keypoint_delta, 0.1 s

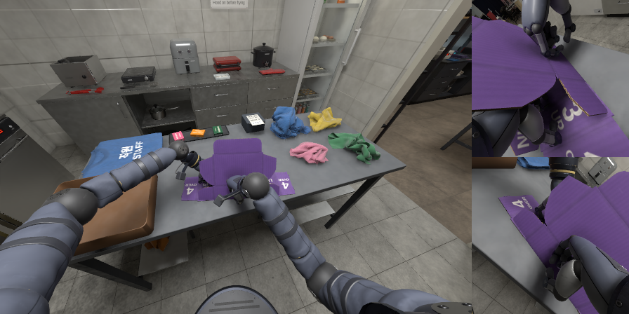R -5 545 336, 1 100 -1, -45 1 89, 2, tips 17 34 106, 18 59 107, 6 44 75, -10 40 66, -21 39 60. L -107 580 434, 0 100 2, -100 0 -7, 29, tips 16 -16 107, 16 -77 107, 6 -44 74, -10 -40 66, -21 -39 60. Base. Camera 1419, 0 69 72, 100 0 0

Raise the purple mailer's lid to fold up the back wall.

R489512526511495475508501483t500500500i500502501m500500500r500500500l500500500 L497530501492499495502501495t498502501i499496505m500500499l500500500
